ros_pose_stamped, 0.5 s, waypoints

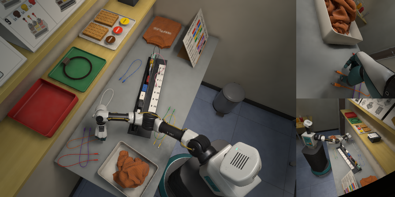R 429 -623 40, 17 -8 -98, 45 89 1, 13, tips 15 27 125, 15 67 125, 6 43 74, -10 40 66, -22 39 60. Base. Camera 399 -161 1352, -27 -36 -89, -82 57 2
pose: {position: {x: 0.4294, y: -0.6231, z: 0.0399}, orientation: {x: 0.233, y: 0.968, z: -0.020, w: 0.095}}
gripper: {position: 0.0133}
thumb: {thumb_x: 0.0149, thumb_y: 0.0267, thumb_z: 0.1245}
index: {index_x: 0.0151, index_y: 0.0668, index_z: 0.1250}
middle: {middle_x: 0.0065, middle_y: 0.0433, middle_z: 0.0741}
ring: {ring_x: -0.0100, ring_y: 0.0398, ring_z: 0.0664}
little: {little_x: -0.0215, little_y: 0.0393, little_z: 0.0597}
base: {forward: 0.0000, left: 0.0000, turn_left: 0.000}

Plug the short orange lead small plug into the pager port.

pose: {position: {x: 0.4296, y: -0.6241, z: 0.0145}, orientation: {x: 0.230, y: 0.969, z: -0.021, w: 0.089}}
gripper: {position: 0.0135}
thumb: {thumb_x: 0.0148, thumb_y: 0.0264, thumb_z: 0.1245}
index: {index_x: 0.0150, index_y: 0.0671, index_z: 0.1251}
ring: {ring_x: -0.0100, ring_y: 0.0400, ring_z: 0.0665}
little: {little_x: -0.0211, little_y: 0.0395, little_z: 0.0597}
